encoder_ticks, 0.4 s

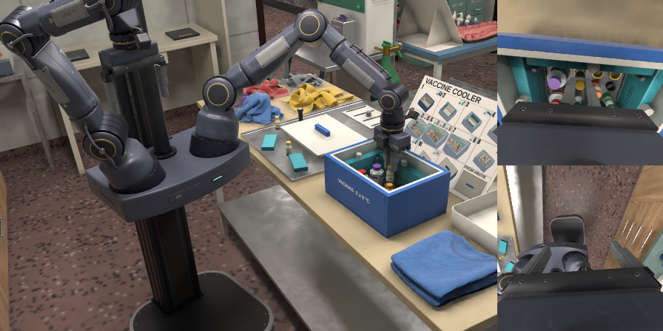R joints -52 -2 -24 86 -19 105 24, 331 -201 504, 0 0 -100, 0 -100 0, 110. L joints 37 45 11 74 -31 55 65, 502 476 109, 0 0 -100, 98 -22 0, 15. Torso joints 582. Base. Camera 1310 -645 883, -71 52 -48, 63 77 -10
1462,2029,1775,3021,1831,3241,2322,110,2467,2556,2177,2893,1690,2679,2784,15,582,0,0,2048

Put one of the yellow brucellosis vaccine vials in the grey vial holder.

1462,2029,1775,3021,1831,3241,2322,110,2471,2570,2172,2892,1687,2665,2783,0,582,0,0,2048
